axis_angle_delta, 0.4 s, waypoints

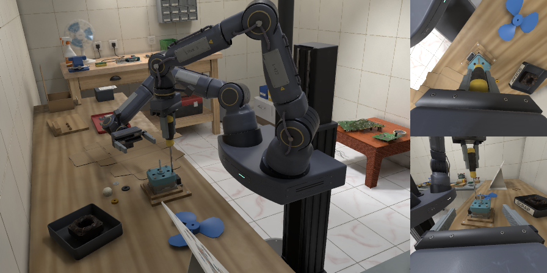R 469 -198 131, -26 96 -7, 97 26 0, 110. L 403 -15 231, 0 0 -100, 79 62 0, 29. Base. Camera 698 995 640, -36 -85 -38, -91 40 -5

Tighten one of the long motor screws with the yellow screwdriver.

right position: 0.0 0.0 0.0
left position: 0.0 0.1 -0.4; rotation: 0.00 0.00 -1.00 37.7; gripper: 0.0
base: 0.0 0.0 0.0
